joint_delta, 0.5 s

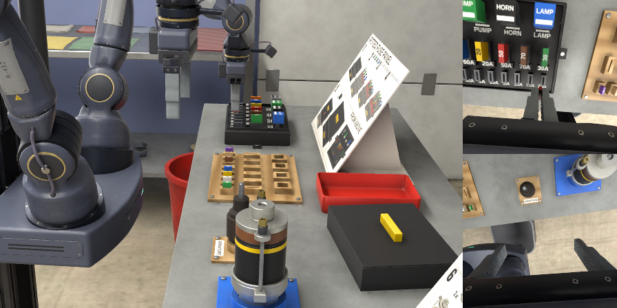R joints -8 -7 -6 88 -21 99 -1, 325 -329 291, 0 0 -100, 0 -100 0, 110. L joints 4 8 -1 110 -22 62 9, 380 291 98, 0 0 -100, 5 -100 0, 4. Torso joints 452. Base. Camera 477 -1353 596, -6 93 -36, 100 7 2

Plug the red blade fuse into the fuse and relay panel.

L623519424398536510273496 B500500500
